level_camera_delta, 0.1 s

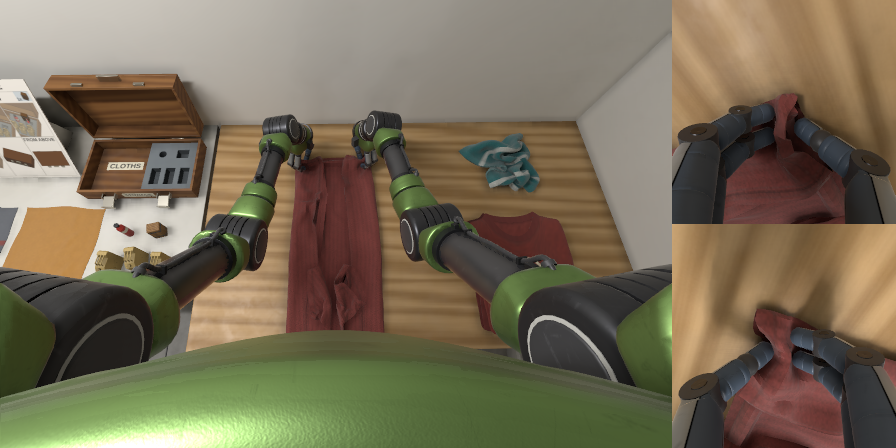R 91 866 580, 3 100 -4, 54 -5 -84, 15, tips 0 -18 146, 12 14 147, -12 14 147. L -110 867 569, -3 100 -4, 53 5 85, 16, tips 0 18 146, 12 -17 146, -12 -14 146. Base. Head 0 68. Camera 886, 0 93 37, 100 0 0

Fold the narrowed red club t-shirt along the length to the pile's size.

R501503499499500500485t500506500i500495500m500495500 L499503499499500500492t500495500i500504500m500503500 E500499
